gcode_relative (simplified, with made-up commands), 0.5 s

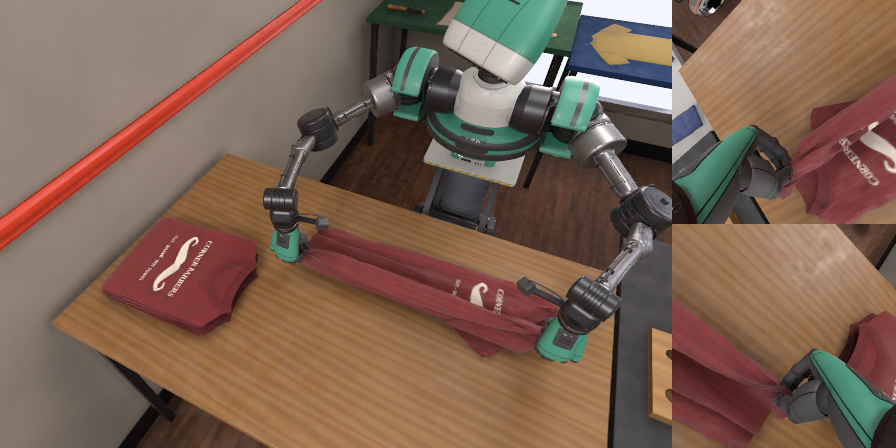R 553 -303 888, -65 0 -76, 76 -1 -65, 0, tips 16 42 123, 16 58 125, 4 56 125, -13 51 121, -28 53 109. L 549 289 910, -65 0 -76, -76 0 65, 0, tips 17 -45 121, 20 -61 125, 5 -59 124, -13 -55 122, -27 -56 109. Base. Camera 1127 102 1746, -59 -32 -74, -45 89 -3

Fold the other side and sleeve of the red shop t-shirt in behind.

T1 G91 G1 X0.9 Y-0.1 Z-0.4 A0.0 B0.0 C0.0 S0.0
T2 G91 G1 X0.5 Y-0.1 Z-0.5 A0.0 B0.0 C0.0 S0.0
